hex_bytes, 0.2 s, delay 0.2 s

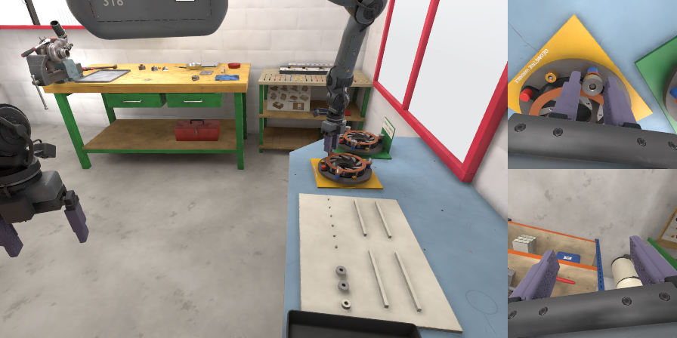R -362 354 352, 0 100 0, 95 0 30, 94. L 320 533 1053, 0 100 0, 81 0 59, 32. Base. Camera 613, -1 52 86, 100 1 0

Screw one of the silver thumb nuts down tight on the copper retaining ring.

8008008008008008000008018067F68007FE644FFB800800800
